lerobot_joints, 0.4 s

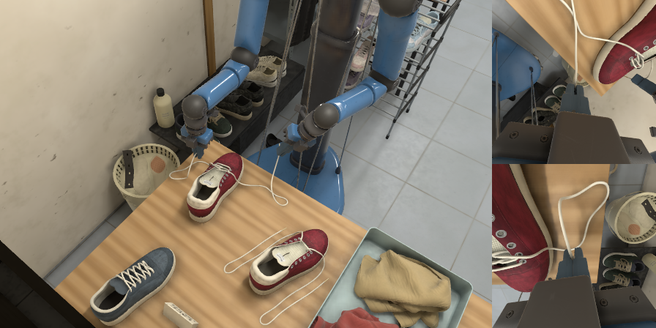R joints -4 9 96 0 -103 -2, 492 -183 872, 3 0 -100, 12 -99 0, 5. L joints -13 -21 126 24 -84 52, 351 60 910, 24 -47 -85, 53 -67 52, 2. Torso joints 739. Base. Camera 1162 424 2039, -50 -31 -81, -55 84 2
{"right_j1.pos": -4.4, "right_j2.pos": 8.6, "right_j3.pos": 96.3, "right_j4.pos": 0.1, "right_j5.pos": -103.3, "right_j6.pos": -2.4, "right_grip.pos": 5, "left_j1.pos": -12.9, "left_j2.pos": -20.6, "left_j3.pos": 126.0, "left_j4.pos": 24.3, "left_j5.pos": -84.1, "left_j6.pos": 51.8, "left_grip.pos": 2, "t1.pos": 739.2, "forward.pos": 0.0, "left.pos": 0.0, "turn_left.pos": 0.0}

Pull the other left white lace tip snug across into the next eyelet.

{"right_j1.pos": -4.9, "right_j2.pos": 10.6, "right_j3.pos": 85.9, "right_j4.pos": -0.1, "right_j5.pos": -96.2, "right_j6.pos": -1.9, "right_grip.pos": 0, "left_j1.pos": -12.9, "left_j2.pos": -20.6, "left_j3.pos": 125.9, "left_j4.pos": 24.2, "left_j5.pos": -84.1, "left_j6.pos": 51.7, "left_grip.pos": 0, "t1.pos": 739.2, "forward.pos": 0.0, "left.pos": 0.1, "turn_left.pos": 0.0}
